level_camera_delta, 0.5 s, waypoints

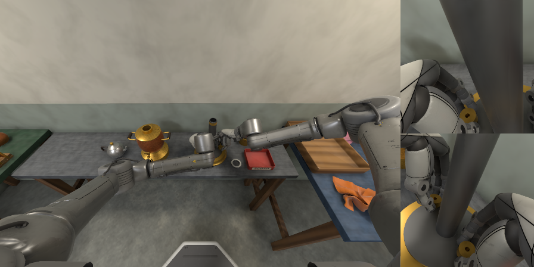R 114 632 499, -21 96 -17, -60 1 80, 16, tips 16 35 133, 25 66 135, 6 68 135, -11 61 132. L 8 629 498, 22 96 16, 60 0 -80, 16, tips 16 -36 133, 26 -66 136, 6 -70 136, -11 -61 131. Base. Head 0 46. Camera 684, 0 72 69, 100 0 0

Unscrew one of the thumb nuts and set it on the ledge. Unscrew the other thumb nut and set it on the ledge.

R502498503500475500485t500511497i499491497m500495499r500499500 L499500499500474501485t500489497i498509497m500507498r500499500 B500500500
